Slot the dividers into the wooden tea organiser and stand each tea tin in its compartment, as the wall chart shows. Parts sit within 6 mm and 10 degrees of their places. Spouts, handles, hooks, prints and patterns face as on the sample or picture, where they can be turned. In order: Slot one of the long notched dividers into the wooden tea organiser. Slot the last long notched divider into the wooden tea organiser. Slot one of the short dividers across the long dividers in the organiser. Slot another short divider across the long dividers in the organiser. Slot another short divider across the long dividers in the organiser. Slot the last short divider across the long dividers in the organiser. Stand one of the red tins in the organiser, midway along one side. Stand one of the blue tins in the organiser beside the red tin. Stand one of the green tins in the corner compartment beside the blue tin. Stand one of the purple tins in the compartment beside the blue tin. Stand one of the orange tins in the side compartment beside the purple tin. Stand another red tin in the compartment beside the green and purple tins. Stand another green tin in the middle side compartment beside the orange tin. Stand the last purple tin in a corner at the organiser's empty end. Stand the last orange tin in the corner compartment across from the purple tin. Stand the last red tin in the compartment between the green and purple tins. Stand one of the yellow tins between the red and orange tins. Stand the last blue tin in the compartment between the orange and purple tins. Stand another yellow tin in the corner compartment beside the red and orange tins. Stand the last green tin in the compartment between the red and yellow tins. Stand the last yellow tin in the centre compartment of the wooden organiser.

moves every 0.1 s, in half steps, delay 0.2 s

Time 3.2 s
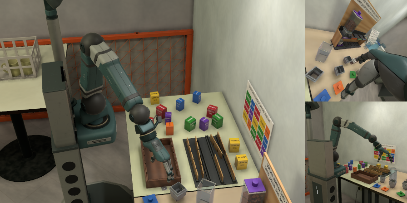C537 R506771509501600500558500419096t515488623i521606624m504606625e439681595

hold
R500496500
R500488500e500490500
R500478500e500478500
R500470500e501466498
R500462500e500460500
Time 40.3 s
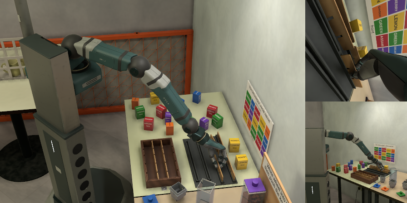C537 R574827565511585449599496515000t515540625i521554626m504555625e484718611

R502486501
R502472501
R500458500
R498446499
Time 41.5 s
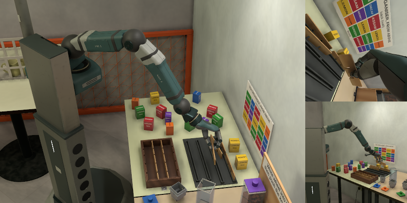C537 R559798568514590460598481493000t515541625i522555626m504555626e477680610

R385502513537544467500
R383504512535544466500
R383504514534542464500
R385504514534542464500
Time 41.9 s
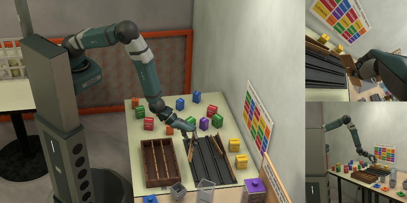C537 R535797572527594478583466456000t515541625i522555626m504555626e471673607

R385506514534542464500
R386508515534540462500
R386508517533540461500
R386508517531540459500
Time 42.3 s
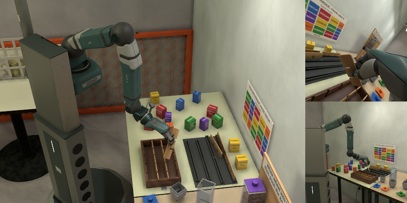C537 R511797577548587490554462425000t515541625i522554626m504555626e468676600

R388508518530540458500
R390510517530540458500
R401524517524536460500
R419540513519528469500
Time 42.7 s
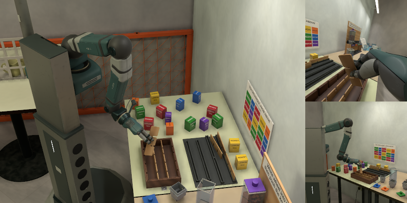C537 R488798581570571491518470406000t515541625i522554626m504555626e465690589

R451546509512518481500
R481540503
R496528500
R498516499
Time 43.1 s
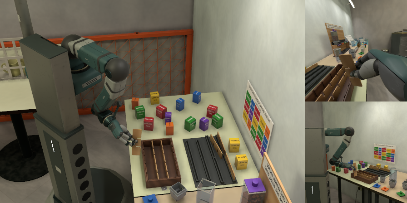C537 R475805583580558485496481402000t515541625i522554626m504555626e463709583

R498506499500500500500
hold
hold
R511502500500498500500
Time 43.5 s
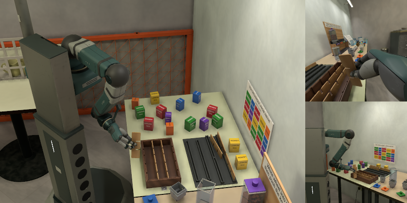C537 R474808583580558485495481402000t515541625i522554626m504555626e463711583

R522504500498494499500
R530500499497492501500
R535496499499492502500i498489495
R537496500500492500500
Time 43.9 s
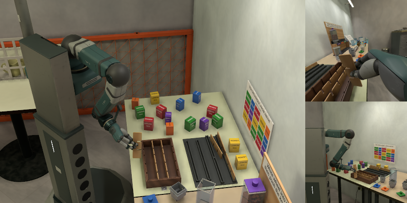C537 R478808583581557487498480402000t515541625i522554626m504555626e465710585

R540500503501492498500
R542504502501492498500
R540510503500492500500
R538516502500492500500
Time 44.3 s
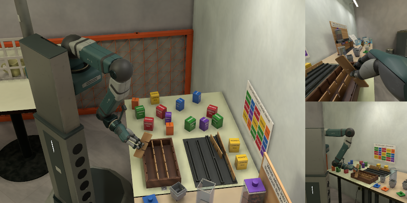C537 R486808583582557492504480402000t515540625i521554625m504555625e468706588

R535520503500492500500
R532522502500494500500
R525524501500496500500
R519522501500496500500
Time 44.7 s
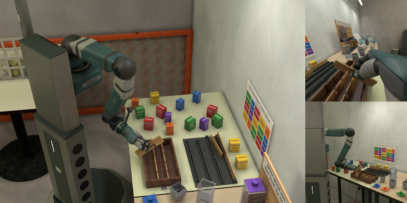C537 R494811584582558496510480403000t515540625i521554625m504554625e471708592

R514518501
R508512501
R504504500
R502490501
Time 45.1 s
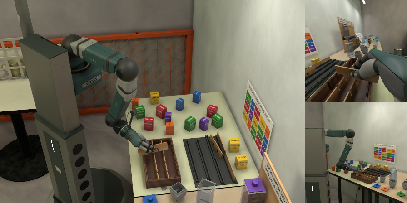C537 R498816584582558498512479403000t515540625i521554625m504554625e473711593

R503476503504500501500
R509474510516500508500
R517478517528498517500
R523486524539500526500
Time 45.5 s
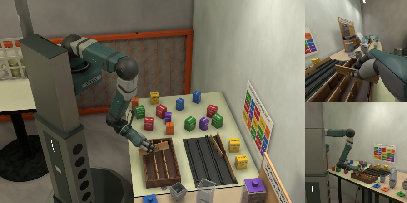C537 R498813585581559500512482402000t515540625i521554625m504555625e473704594

R525494529546500531500
R520502525538502528500
R512508518524500520500
R507510509513500511500
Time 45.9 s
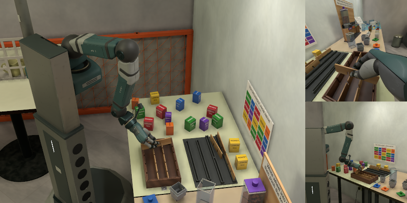C537 R503811590569570518512513402000t515540625i521554625m504555625e473684601

R504508501
Rt503516494i499491497m500495498
hold
hold
